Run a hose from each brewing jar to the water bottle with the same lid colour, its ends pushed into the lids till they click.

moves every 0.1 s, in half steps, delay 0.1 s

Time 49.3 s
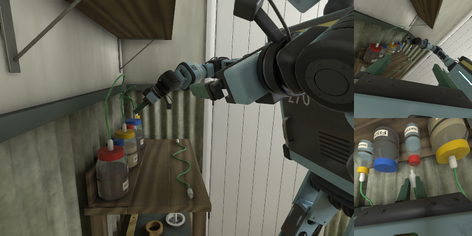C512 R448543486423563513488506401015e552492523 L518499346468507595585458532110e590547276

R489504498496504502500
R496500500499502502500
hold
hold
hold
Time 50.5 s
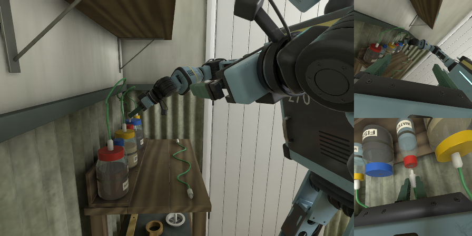C512 R445550486422561513487505401015e550495522 L518499346468507595585457532110e590548276

R498516499
R497514501
R497512501
R499514502
R499516502
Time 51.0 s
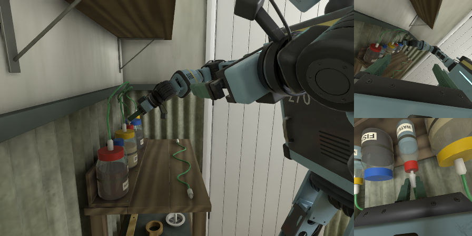C512 R445552486422561513487505401015e549496521 L519499346468507595585457532110e590547276

R499516502
R499514502
hold
hold
R500516500
R500524500499500494500
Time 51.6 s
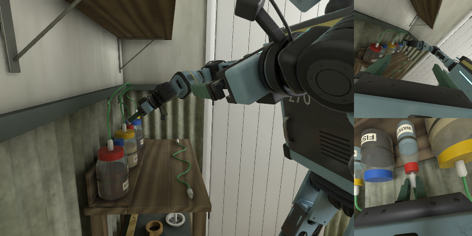C512 R445553486421560513487505401015e549497521 L519499346468507595585457531110e590548276

R502534501498500492500
R502544501499500490500
R502550501499500490500e488504493
R502546501497500489500
R503548502
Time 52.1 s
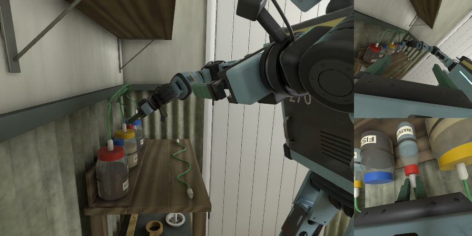C512 R445555486421560513487504401015e548497520 L519499346468507595585457531110e590548276

hold
hold
hold
R502540501
R502532501500500488500
R502520501501500491500
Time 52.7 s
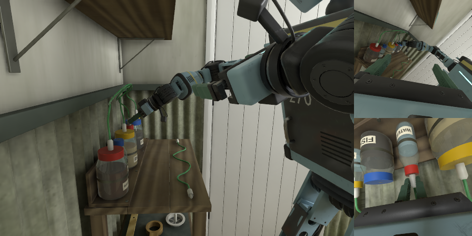C512 R445555486421560513486504401015e548497521 L519499346468507595585457531110e589548276

R500508500502500494500
R500500500500500496500
R498494499501498498500
R498492499
hold
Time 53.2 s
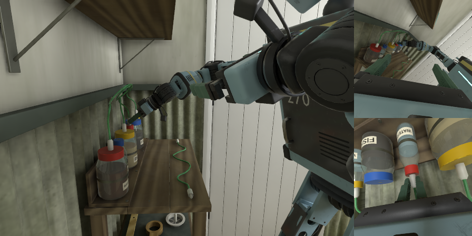C512 R445555486423562513487505401015e548497521 L518499346468507595585457532110e589548276

hold
hold
R500494500501500503523
hold
hold
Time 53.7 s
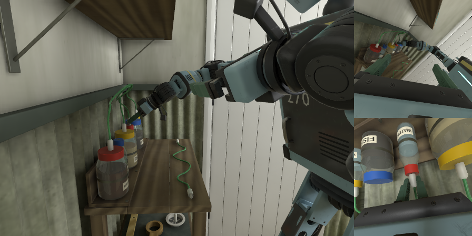C512 R445553485422561513487505401038e548496521 L519498346468507595585458532110e589548276

R507510500
R517496499
R531482496498502499500
R555472495489510491500
R575472490480518483500
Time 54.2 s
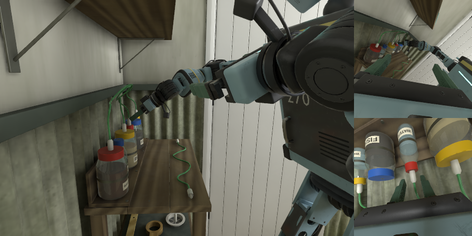C512 R452550485424564513484502401038e553495524 L518499346468507595585457531110e589548276

R587488479471526475500
R592512463466530467500e512486507
R585526445465532466500
R574530428465532466500
R568534418463532465500
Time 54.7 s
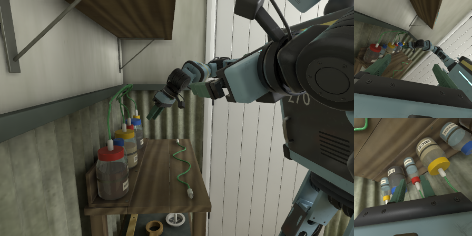C512 R476552471450586507453480414038e555493525 L519499346468507595585457531110e589548276

R565532416463532465500
R564530413463532465500
R562528413465532466500e472506477
R563528412465532466500e475506480
R562528413464532468500
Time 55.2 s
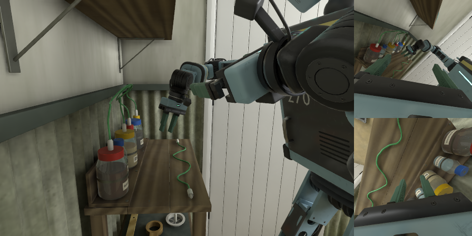C512 R493560447478597487422475442038e547495520 L519499346468507595585457532110e589548276

R560532412462532467500
R554534414464532468500
R548540417464532468500
R542548418464532468500e487536483
R532552426465530469500
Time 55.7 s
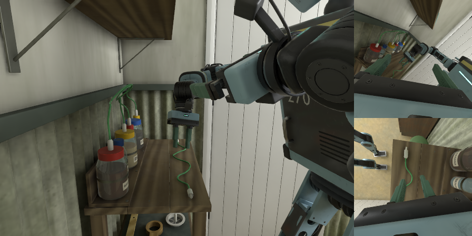C512 R507571423498591458404487477038e543503515 L519499346468507595585457532110e589548276

R522552438469526474500
R513548454475522480500
R505538470482516484500
R502528478489508491500
R500520486
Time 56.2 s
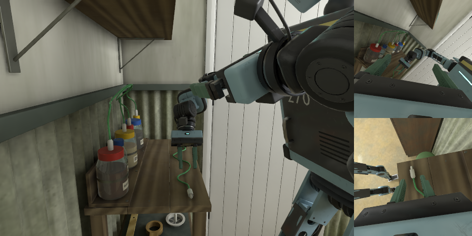C512 R510581414504582443400500493038e542513511 L519499346468507595585457532110e589548276

R500512493
hold
hold
hold
hold
R503514495
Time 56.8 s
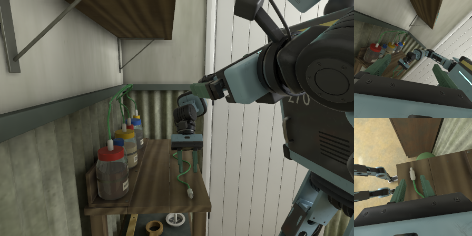C512 R510583413504582443400500493038e541514510 L519499346468507595585457532110e589548276

R505532489
R506550480
R506558475e488526471
R506548480
R502532485500500500500
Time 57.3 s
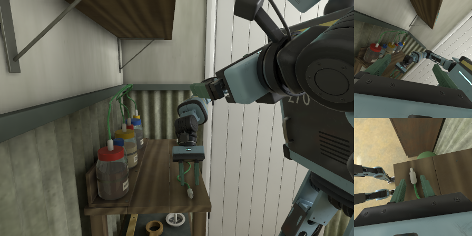C512 R511596407504582443400500492038e539520504 L518499346468507595585457532110e589548276

R501520491
R499512494
hold
hold
R500500500500500500462
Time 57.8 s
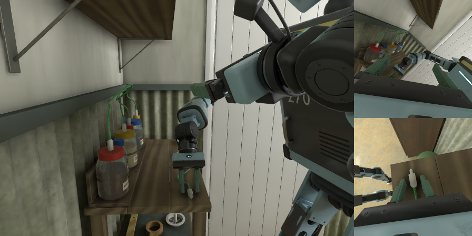C512 R511598406504582443400500492037e538522503 L518499346468507595585457532110e589548276

hold
hold
hold
hold
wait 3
R501482498
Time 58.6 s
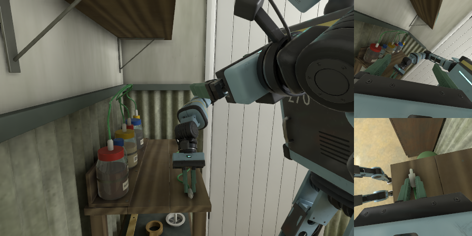C512 R511598406504582443400500492014e538522503 L518499346468507595585457532110e589548276

R501460498502498501500
R500436500510486514500
R502420501521472527500
R498408503530466535500e470434491
R491404504532464539500e466428483
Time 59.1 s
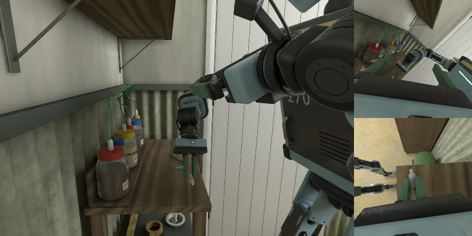C512 R511580407498589455404485475014e535511503 L519499346468507595585457531110e589548276

R476404508534462540500
R462410516534460540500
R443416523534460543500
R428430528534460543500
R414442531535458546500e491446487
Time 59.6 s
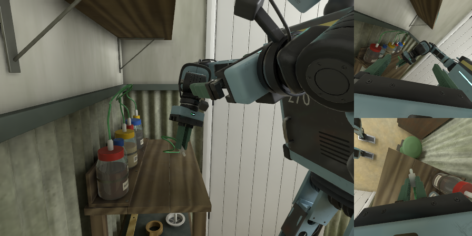C512 R498556412473594479432466435014e529494499 L519499346468507595585457531110e589548276

R407452536535458546500e495454492
R403460538535460546500e501468498
R402466540535460546500e503478502
R400468539535460546500e505482508
R402480540536460544500e505494510
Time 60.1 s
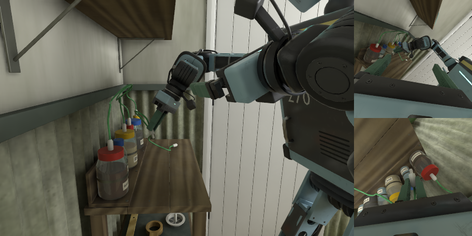C512 R471545422441581492477475406014e529485498 L518499346468507595585457532110e589548276

R406484537533462542500e507500511
R414490536528464539500e509504513
R431500527523472531500e505510510
R449504520518480523500e503510507
R465504514510488514500e501508503
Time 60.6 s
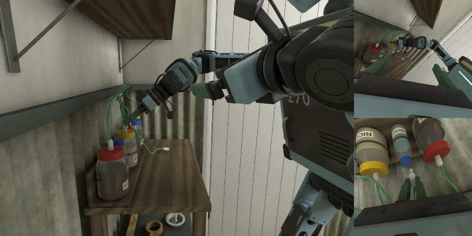C512 R450544431421561490511498401014e530487501 L518499346468507595585457532110e589548276

R476500508e500502500
hold
R497500501
R500502500500500500500
hold
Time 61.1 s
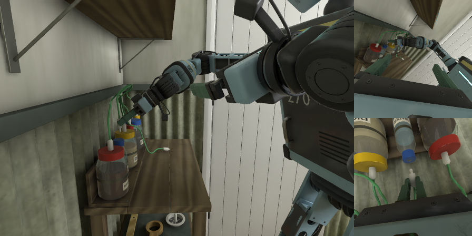C512 R447544432420559489513500401014e530487501 L519499346468507595585457532110e589548276

hold
hold
hold
hold
R498508499
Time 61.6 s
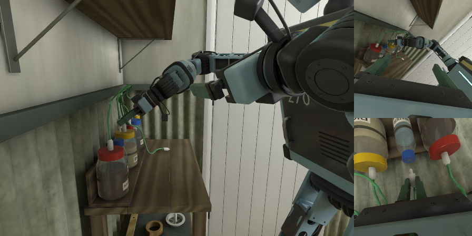C512 R447544432420559489513500401014e530487501 L518499346468507595585457532110e589548276

R496516500499500502500
R494522498
R494524498500498500500
R496524500
R498520499
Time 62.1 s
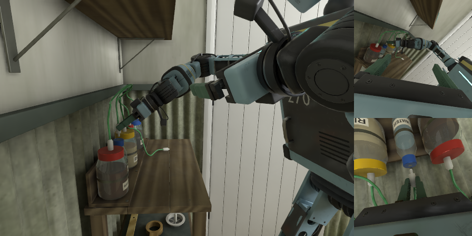C512 R446549432420559488514499401014e529491500 L518499346468507595585457532110e589548276

R498516499
R496512500
R497512501
R500514500
R500516500
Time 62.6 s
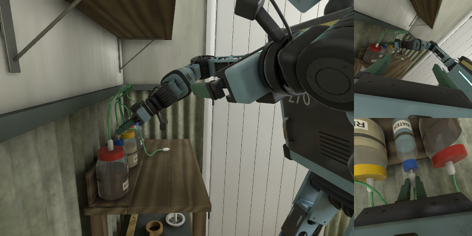C512 R445552431420558488514499401014e529493499 L519499346468507595585457532110e589548276

R500518500
hold
hold
hold
R500518500e498498496
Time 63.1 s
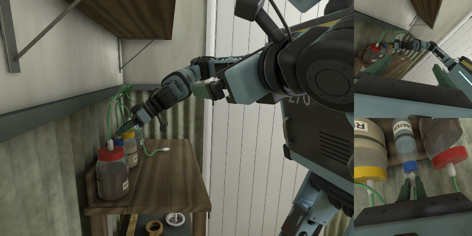C512 R445553431419558488514499401014e529493499 L519499346468507595585457531110e589548276

R500524500500500496500
R500534500500500493500
R502544501501500491500
R502550501502500489500
R502554501501500487500
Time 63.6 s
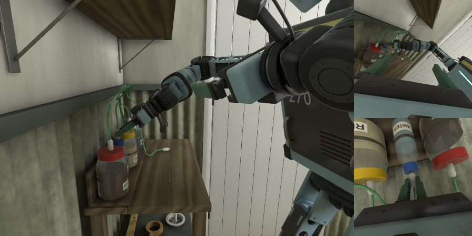C512 R445553431419558489514499401014e528493498 L519499346468507595585457531110e590548276

hold
hold
R502540501
R502532501501498491500
R502520501500498493500
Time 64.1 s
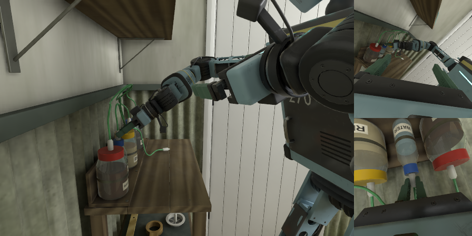C512 R445554431419558489514500401014e528494498 L519499346468507595585457531110e590548276

R500508500500500496500
R500500500499500497500
R500494500
hold
hold
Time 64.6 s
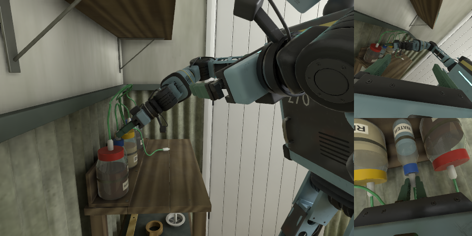C512 R445554431420559489514500401014e528494499 L518499346468507595585457532110e589548276

hold
hold
R500494500499500502524
R500496500
R503496499
R509508501
